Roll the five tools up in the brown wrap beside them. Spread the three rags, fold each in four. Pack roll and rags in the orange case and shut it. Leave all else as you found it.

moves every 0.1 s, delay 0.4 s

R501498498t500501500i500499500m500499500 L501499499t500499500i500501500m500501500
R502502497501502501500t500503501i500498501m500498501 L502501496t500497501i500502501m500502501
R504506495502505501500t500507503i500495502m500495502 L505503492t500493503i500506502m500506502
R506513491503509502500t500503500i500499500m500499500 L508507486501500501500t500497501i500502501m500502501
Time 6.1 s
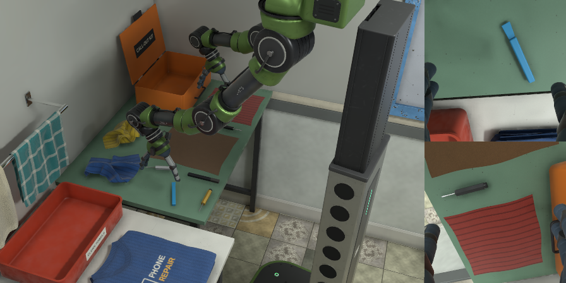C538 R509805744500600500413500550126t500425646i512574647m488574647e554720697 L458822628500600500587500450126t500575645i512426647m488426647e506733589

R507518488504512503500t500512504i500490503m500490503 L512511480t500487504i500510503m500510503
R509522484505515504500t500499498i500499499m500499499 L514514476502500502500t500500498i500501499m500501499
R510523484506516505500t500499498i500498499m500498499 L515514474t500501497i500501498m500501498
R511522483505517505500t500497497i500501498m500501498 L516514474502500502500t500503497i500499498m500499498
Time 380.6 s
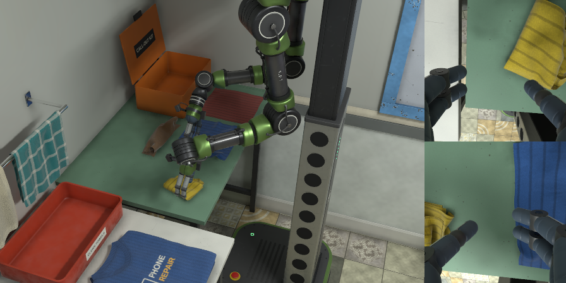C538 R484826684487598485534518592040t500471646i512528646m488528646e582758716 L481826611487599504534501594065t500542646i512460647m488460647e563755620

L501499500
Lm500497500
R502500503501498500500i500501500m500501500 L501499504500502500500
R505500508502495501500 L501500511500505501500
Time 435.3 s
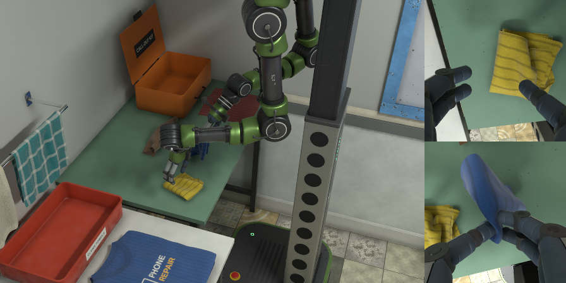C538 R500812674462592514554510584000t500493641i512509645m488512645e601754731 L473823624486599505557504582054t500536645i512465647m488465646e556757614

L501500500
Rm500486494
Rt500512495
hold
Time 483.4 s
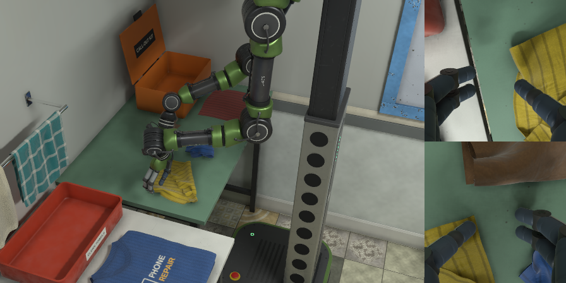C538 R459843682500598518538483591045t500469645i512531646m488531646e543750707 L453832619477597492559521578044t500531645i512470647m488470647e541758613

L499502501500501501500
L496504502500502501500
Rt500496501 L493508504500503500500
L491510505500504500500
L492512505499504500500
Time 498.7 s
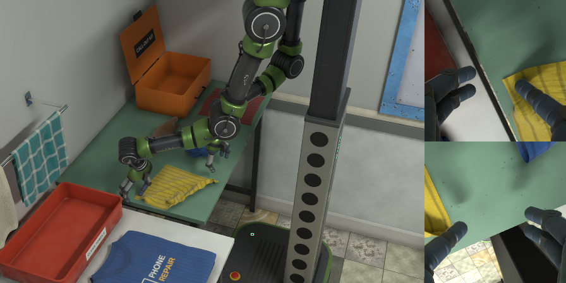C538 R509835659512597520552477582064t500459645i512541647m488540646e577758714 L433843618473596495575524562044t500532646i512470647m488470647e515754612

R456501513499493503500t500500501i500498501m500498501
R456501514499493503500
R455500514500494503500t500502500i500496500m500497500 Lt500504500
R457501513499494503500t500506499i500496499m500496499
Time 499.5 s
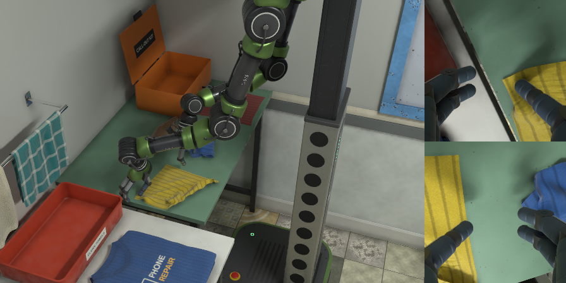C538 R479836668504598519541481589050t500466646i512533647m488533647e560755707 L433843618474596495575524561044t500532645i512470647m488470647e515754612

R492506503500499501500i500502501m500501501 Lt500504502
R498507501
R500508500i500501500
R501508500
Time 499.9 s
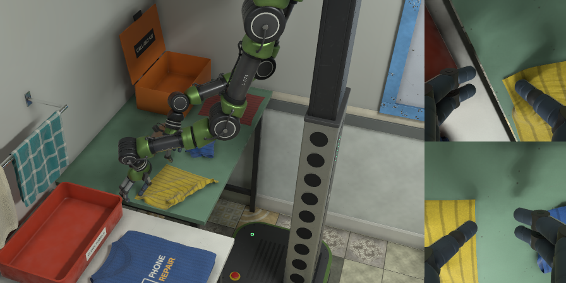C538 R466837672500598519536482592042t500470645i512529646m488529646e549752705 L433843618474596495575524561044t500532645i512470647m488470647e515754612

R501508500 Lt500505501
R501507500
R501507500
R501506500
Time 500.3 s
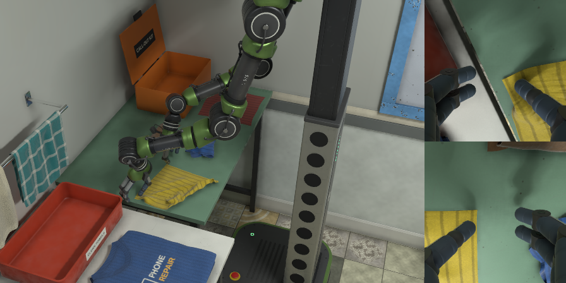C538 R465840673500598519535482592045t500468645i512531647m488530647e547751705 L433843618473596495575524561044t500531646i512470647m488470647e515754612

R501505501
hold
Rt500499501
hold
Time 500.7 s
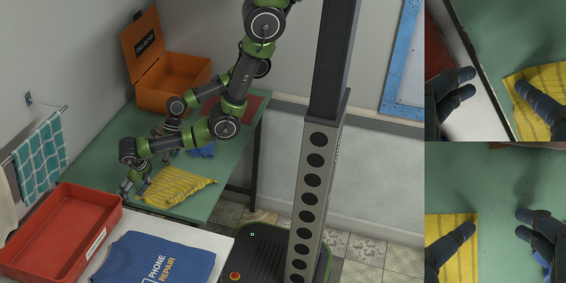C538 R464842673500598519535482592045t500468645i512531647m488530647e546751704 L433843618474596495575524562044t500531646i512470647m488470647e515754612

hold
R501502503 L502502502
R500502506501501500500t500498501 L503502504
R499502509501502500500 L504502507499499500500
R499502512501503500500t500498501 L505502509
R499502514500503500500 L505502510t500506500
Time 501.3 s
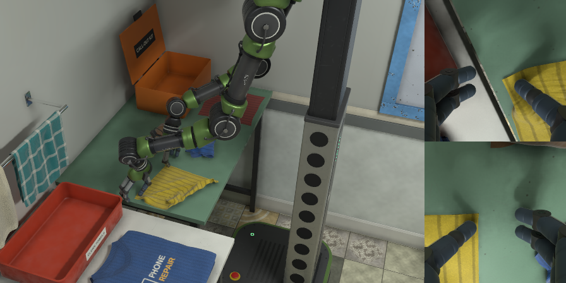C538 R464843672500598518535483592044t500469645i512531647m488530647e546751704 L433843618473596495575524562044t500531646i512470647m488470647e515754612

R499503514500503500500 L505503510500499500500
R499503514501503500500 L505503510
R499503514501503500500 L505502510500499500500
R499503514501503499500 L506502509t500505501
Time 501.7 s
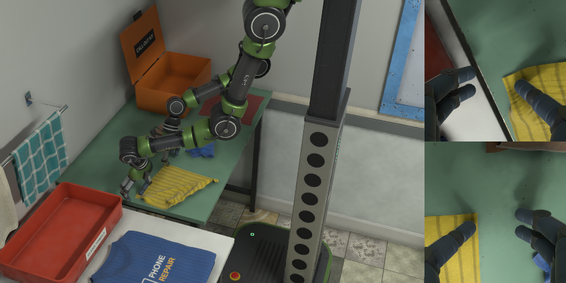C538 R464843674500598518537483591045t500469646i512531647m488530647e546751705 L434843620474596494575524562044t500531646i512470647m488470647e516754612

R499503514501503499500t500499500 L506502509500499500500
R499503514501503499500 L505502510
R499503514501503500500 L505502510500499501500
R499503513 L504502509t500504502
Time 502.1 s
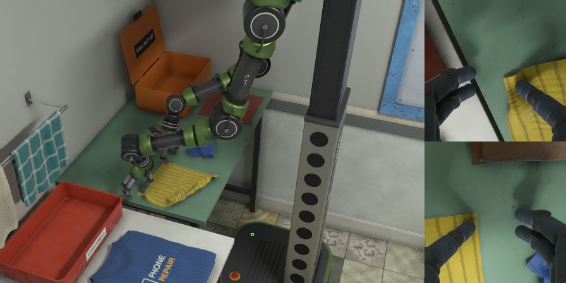C538 R463843679500598518540484590045t500468646i512531647m488530647e546751707 L435843623474596494574524563045t500532645i512470647m488470647e517755613

R500502510501502500500 L504502507
L503502505499499500500
hold
hold
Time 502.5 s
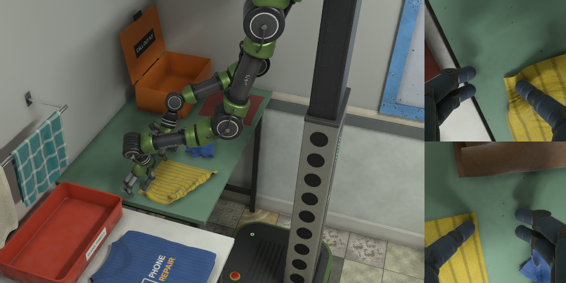C538 R462843683501598517543484589046t500468645i512531647m488530647e546751708 L436843626474596494574524564045t500532645i512470647m488470647e518755614

Rt500500501
hold
Rt500501500 Lt500506501
R502503502 L502500501
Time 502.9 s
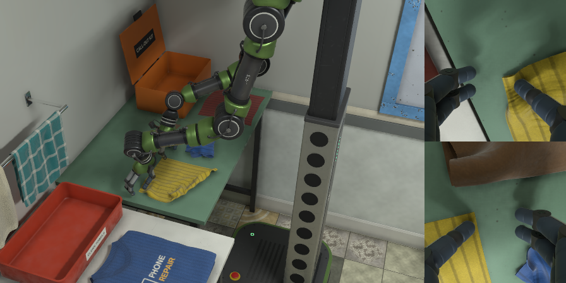C538 R461843685501598517544484588046t500468645i512531647m488530647e546751708 L436843627474596494573524564044t500531646i512470647m488470647e519755614

L503497501
L503492501500499500500t500506500
L504488500500498500500t500504500
Rt500499501 L504485500500497500500t500499500
L506485501500495500500t500498499i500501500m500501500
L508487502500492499500t500494498i500504499m500504499
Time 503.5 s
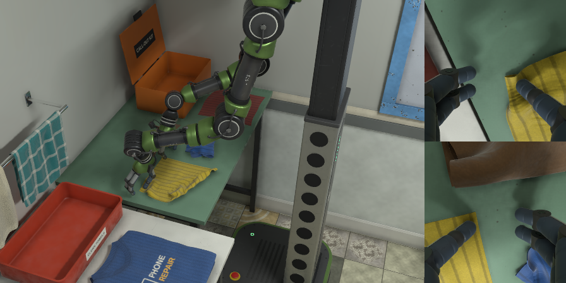C538 R461843685501598517545484588044t500469645i512531647m488530647e546751708 L437842628474596494573524565048t500535646i512470647m488470647e520755614

L512490502499489498500t500497500i500499500m500499500
Rt500498500 L516493502499485498500t500499500
L518494502498483498500i500497500m500496500
L521496502498481497500i500498500
